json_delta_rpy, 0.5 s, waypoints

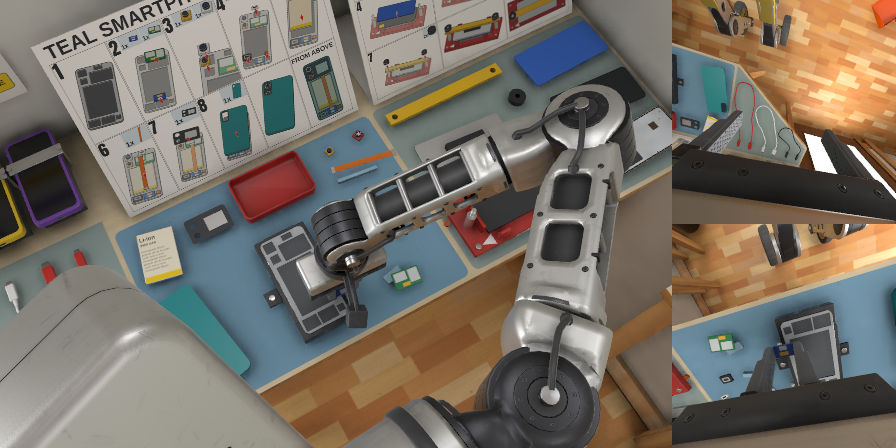R 322 -203 54, 0 0 -100, 12 99 0, 26. L 319 247 288, 0 0 -100, 0 100 0, 110. Base. Camera 72 -38 981, 33 -21 -92, -54 -84 0

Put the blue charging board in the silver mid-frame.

{"right": {"position": {"x": -17.0, "y": 33.7, "z": -10.4}, "rotation": {"roll": 0.0, "pitch": 0.2, "yaw": 2.8}, "grip": 0.21}, "left": {"position": {"x": 0.2, "y": 0.1, "z": 0.2}}, "base": {"forward": -0.2, "left": 0.1, "turn_left": 0.0}}
